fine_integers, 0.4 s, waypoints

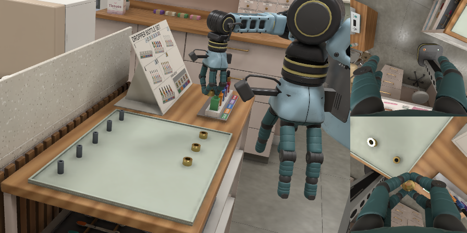R 338 -374 1010, 1 1 -100, 30 -95 0, 0, tips 19 -3 130, 19 9 130, -19 4 129, -19 -9 130. L 357 404 1162, 0 0 -100, 0 -100 0, 112, tips 19 66 131, 19 -66 131, -19 -66 131, -19 66 131. Base. Camera 585 973 1459, -10 -92 -38, -99 6 10
33831,-37449,101017,-31010,-4730,-134,0,1865,-290,12964,1857,920,13033,-1857,352,12876,-1857,-880,13045,35702,40355,116202,31408,12,-39,11170,1856,6609,13105,1857,-6607,13105,-1857,-6607,13105,-1857,6611,13103,0,0,0

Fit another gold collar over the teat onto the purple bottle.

28205,-53693,102107,-30930,-5356,43,0,1769,170,12791,1857,349,12796,-1857,-131,12692,-1857,-303,12793,35721,40358,116200,31412,11,-36,11170,1856,6611,13104,1857,-6607,13105,-1857,-6607,13105,-1857,6615,13101,1,7,-3
